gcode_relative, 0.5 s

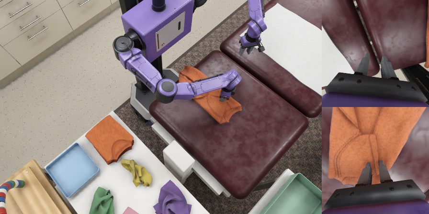R 505 49 790, 0 0 -100, -52 86 0, 24. L 418 308 881, 0 0 -100, -50 -87 1, 35. Base. Camera 730 -573 2024, -31 24 -92, 68 73 -4

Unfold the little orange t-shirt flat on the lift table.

T1 G91 G1 X3.1 Y-5.7 Z-0.3 A0.0 B0.0 C0.0 S10.9
